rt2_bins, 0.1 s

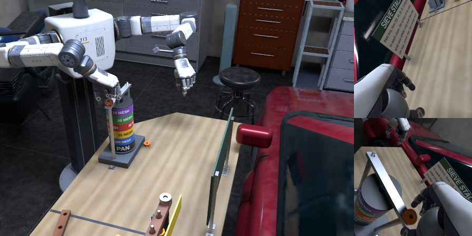R 589 -216 295, 0 0 -100, 48 88 0, 27, tips 15 18 124, 15 76 126, 6 43 74, -10 40 66, -21 39 60. L 583 159 208, 0 0 -100, -95 32 0, 23, tips 15 -21 124, 15 -73 125, 7 -43 74, -10 -40 66, -21 -39 60. Base. Camera 1562 -799 917, -61 59 -53, 68 73 3

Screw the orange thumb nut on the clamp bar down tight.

0 128 128 128 128 128 127 189 128 130 128 128 125 128 128 128 128 128 128 128 128 128 128 128 128 128 128 128 128 195 128 128 128 128 128 128 128 128 128 128 128 128 128 128 128 128 128 128
